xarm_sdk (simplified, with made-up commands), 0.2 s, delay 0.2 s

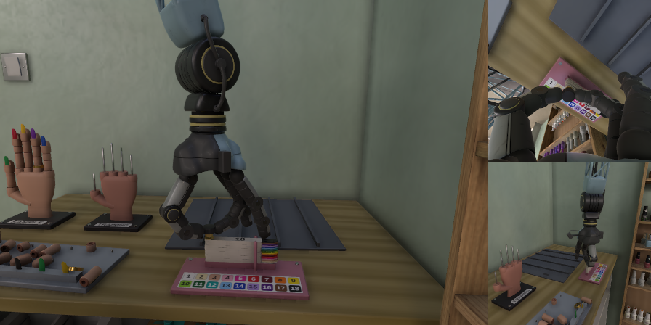R 350 -426 71, 0 0 -100, 37 -93 0, 18, tips 0 -24 157, 30 95 176, 0 18 160, -30 95 177. Base. Camera -134 -397 284, 97 -18 -18, -18 -98 0
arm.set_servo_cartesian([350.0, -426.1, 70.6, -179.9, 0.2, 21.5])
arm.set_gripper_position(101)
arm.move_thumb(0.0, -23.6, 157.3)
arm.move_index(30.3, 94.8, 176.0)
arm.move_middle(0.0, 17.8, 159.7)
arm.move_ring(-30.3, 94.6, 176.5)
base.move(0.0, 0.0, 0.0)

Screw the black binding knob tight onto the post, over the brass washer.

arm.set_servo_cartesian([347.0, -425.5, 71.4, -179.5, -0.1, 22.6])
arm.set_gripper_position(89)
arm.move_thumb(0.0, -24.6, 157.3)
arm.move_index(30.3, 94.9, 175.9)
arm.move_middle(0.0, 16.9, 159.7)
arm.move_ring(-30.3, 94.4, 176.6)
